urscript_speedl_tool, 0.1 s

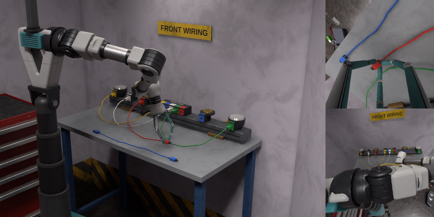R 10 846 1972, 23 96 -15, 36 5 93, 15, tips 0 -18 199, 9 7 197, -11 7 198. Base. Camera 885, 0 32 95, 100 0 0

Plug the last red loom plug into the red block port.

speedl(in_tool([-0.003, 0.106, -0.072, -0.18, -0.04, -0.69]), a=5)
rq_move(254)
set_thumb([0.000, 0.000, 0.000])
set_index([0.000, 0.000, 0.000])
set_middle([0.000, 0.000, 0.000])
set_base([0.000, 0.000, 0.00])
